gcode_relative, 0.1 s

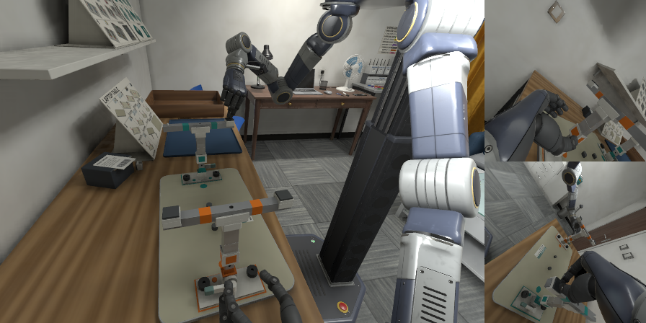R 443 -56 1057, 31 8 -95, -18 98 2, 0, tips 14 42 124, 17 50 125, 6 44 64, -10 41 57, -22 41 52. L 432 447 933, 33 -94 -7, -94 -33 -6, 51, tips 15 -14 124, 21 -80 126, 4 -80 126, -12 -80 122, -27 -82 109. Base. Camera 482 657 1298, -11 -86 -51, -99 9 5

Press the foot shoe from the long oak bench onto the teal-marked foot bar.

T1 G91 G1 X0.0 Y0.1 Z-0.3
T1 M100 (ring) -0.5 0.9 -0.9
